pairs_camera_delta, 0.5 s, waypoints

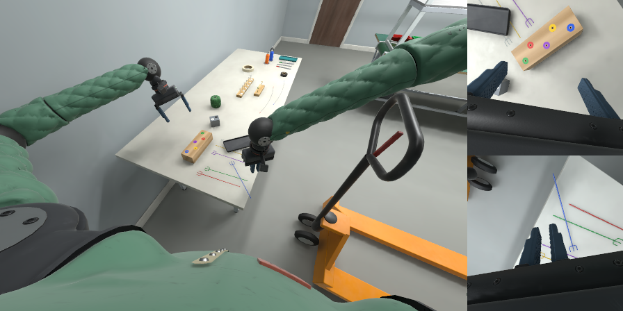R 89 56 644, 0 62 78, -96 23 -18, 14. L -271 -202 763, 37 73 57, -90 42 4, 110. Camera 670, 0 -62 -78

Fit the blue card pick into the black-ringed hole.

R: position x=-37 y=+52 z=+37 rotation rx=+0.0 ry=-4.0 rz=-4.7 | L: position x=+15 y=-3 z=+25 rotation rx=-5.5 ry=-1.2 rz=-11.6
